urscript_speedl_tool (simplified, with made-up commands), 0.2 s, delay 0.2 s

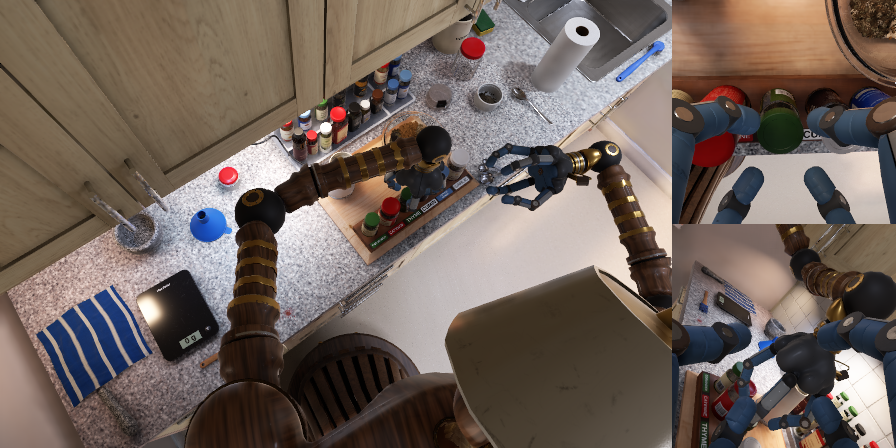R 442 993 473, -97 0 -25, -25 3 97, 80, tips 0 -50 179, 50 0 179, 0 50 179, -50 0 179. L 257 1160 523, 3 100 6, 15 -6 99, 60, tips 0 40 179, 40 0 178, 0 -40 179, -40 0 179. Base. Camera 1333, 3 94 34, 100 -3 0

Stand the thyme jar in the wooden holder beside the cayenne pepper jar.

right: speedl(in_tool([0.000, 0.000, 0.000, 0.00, 0.00, 0.00]), a=5)
right: rq_move(151)
right: set_thumb([0.000, 0.000, 0.000])
right: set_index([0.000, 0.000, 0.000])
right: set_middle([0.000, 0.000, 0.000])
right: set_ring([0.000, 0.000, 0.000])
left: speedl(in_tool([-0.009, -0.055, -0.097, 0.00, 0.00, 0.00]), a=5)
left: rq_move(159)
left: set_thumb([0.000, 0.046, 0.001])
left: set_index([0.042, 0.000, -0.001])
left: set_middle([0.000, -0.045, 0.000])
left: set_ring([-0.045, 0.000, 0.000])
set_base([0.000, 0.000, 0.00])
